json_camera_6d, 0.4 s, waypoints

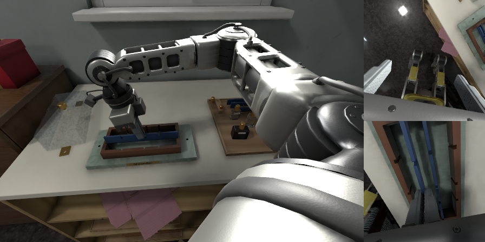R -124 38 473, 19 71 67, -10 -67 74, 4. L -299 -12 80, 0 74 67, 69 -48 53, 110. Base. Head -46 42. Camera 423, 0 -74 -67
{"right": {"position": [-0.124, 0.038, 0.473], "rotation": [-0.977, 0.208, 0.055, -0.101, -0.668, 0.737], "gripper": 0.004}, "left": {"position": [-0.299, -0.012, 0.080], "rotation": [-0.719, -0.464, 0.517, 0.695, -0.481, 0.535], "gripper": 0.110}, "base": [0.000, 0.000, 0.000], "head": [-0.802, 0.732]}

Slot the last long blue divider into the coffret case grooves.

{"right": {"position": [-0.125, 0.042, 0.476], "rotation": [-0.978, 0.205, 0.050, -0.102, -0.668, 0.737], "gripper": 0.000}, "left": {"position": [-0.298, -0.013, 0.081], "rotation": [-0.720, -0.464, 0.517, 0.694, -0.481, 0.536], "gripper": 0.110}, "base": [0.000, 0.000, 0.000], "head": [-0.800, 0.732]}
